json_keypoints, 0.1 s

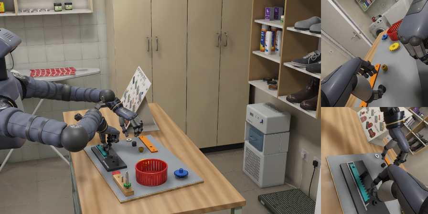R 478 0 58, 1 6 -100, 65 76 5, 0, tips 15 39 124, 16 55 126, 6 45 65, -10 42 58, -21 41 53. L 597 92 77, 19 -18 -96, -68 68 -26, 45, tips 15 -17 124, 21 -77 126, 4 -77 125, -12 -78 122, -27 -80 109. Base. Camera 399 -1708 828, 18 93 -32, 98 -19 -1
{"right": {"points": [476.4, -6.9, 177.7, 471.8, -7.9, 57.4, 484.7, 7.3, 58.4], "thumb": [14.7, 38.5, 124.3], "index": [16.1, 55.0, 125.6], "middle": [6.5, 44.8, 64.7], "ring": [-9.8, 41.7, 58.1], "little": [-21.3, 41.5, 52.5]}, "left": {"points": [574.1, 114.1, 193.0, 574.6, 114.3, 68.7, 619.0, 70.1, 85.7], "thumb": [15.1, -16.8, 124.2], "index": [20.9, -76.9, 125.5], "middle": [4.2, -76.6, 125.4], "ring": [-12.4, -77.7, 121.7], "little": [-27.3, -79.6, 109.3]}, "base": [0.0, 0.0, 0.000]}

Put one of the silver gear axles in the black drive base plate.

{"right": {"points": [476.5, -7.0, 176.9, 471.7, -8.1, 56.6, 484.8, 7.3, 57.6], "thumb": [16.0, 45.6, 122.3], "index": [17.2, 48.1, 123.3], "middle": [6.5, 44.8, 64.5], "ring": [-10.0, 41.1, 58.2], "little": [-20.3, 40.6, 53.2]}, "left": {"points": [574.1, 114.0, 192.9, 574.6, 114.3, 68.6, 619.1, 70.0, 85.7], "thumb": [15.3, -16.0, 124.3], "index": [20.9, -77.1, 125.5], "middle": [4.1, -77.2, 125.4]}, "base": [-0.2, 0.0, -0.001]}
